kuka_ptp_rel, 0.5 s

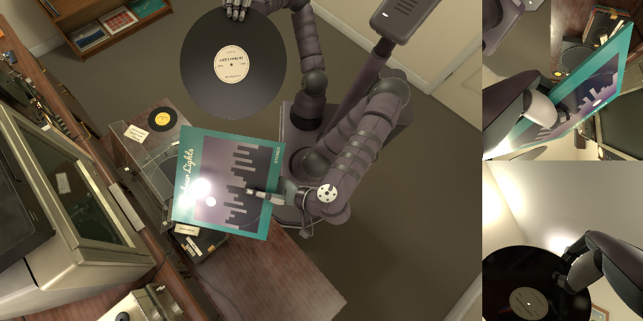R joints 72 45 122 117 -107 -33 65, 370 -24 816, 7 99 -9, -12 10 99, 0, tips 17 30 138, 21 42 141, 5 41 139, -12 41 135, -27 48 118. L joints 58 -47 -2 128 52 79 119, 309 370 536, 99 -5 9, -6 49 87, 0, tips 16 -36 139, 21 -51 140, 4 -50 140, -12 -48 134, -28 -50 120. Torso joints 507. Camera 303 590 1297, 5 -38 -92, -100 -9 -1

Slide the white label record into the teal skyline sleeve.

R: PTP_REL {A1 -5.39, A2 0.30, A3 -5.58, A4 0.30, A5 1.62, A6 -0.72, A7 -4.75}
L: GRIP(0.3)
